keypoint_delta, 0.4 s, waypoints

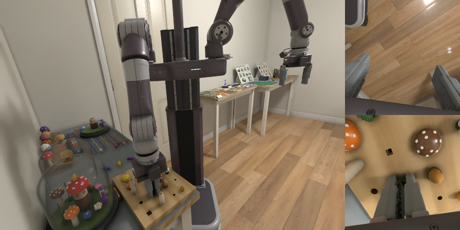R -94 386 391, 0 100 0, 87 0 49, 13. L 582 142 769, 0 100 0, 100 0 -8, 94. Base. Camera 1199, -3 32 95, 100 8 0

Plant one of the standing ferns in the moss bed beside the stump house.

R495434505505501502497501498 L500500500500500500500500500 B500500500
